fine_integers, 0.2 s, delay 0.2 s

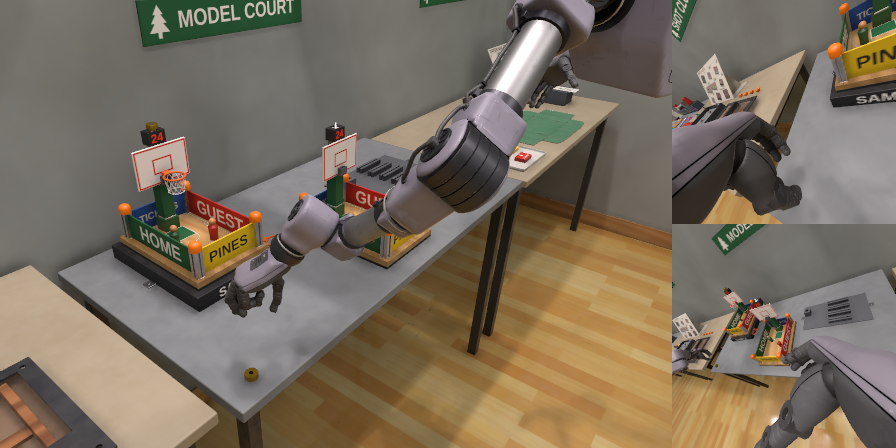R 349 -212 410, -56 67 -48, 82 38 -43, 96, tips 15 -12 123, 26 105 124, 5 106 125, -16 106 122, -40 102 103. L 246 666 126, 0 0 -100, -43 -90 0, 41, tips 15 -19 124, 23 -74 125, 5 -75 125, -11 -40 66, -27 -37 59. Base. Camera -505 947 753, 75 -45 -49, -51 -86 1
34908,-21244,40969,-13249,-16063,-2199,9600,1506,-1210,12305,2592,10545,12443,500,10635,12531,-1610,10622,12173,-3973,10205,10317,24645,66614,12618,30605,-6997,20,4108,1497,-1873,12407,2297,-7441,12493,500,-7522,12488,-1130,-4013,6650,-2697,-3723,5918,0,0,0

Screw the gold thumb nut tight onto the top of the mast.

34890,-21251,40964,-13246,-16063,-2198,9600,1499,-1201,12307,2592,10539,12445,500,10631,12533,-1610,10615,12175,-3972,10200,10320,20269,71070,7755,31286,-3078,-28,4119,1514,-1851,12384,2300,-7385,12529,500,-7526,12484,-1134,-3942,6597,-2676,-3726,5926,7,-11,0
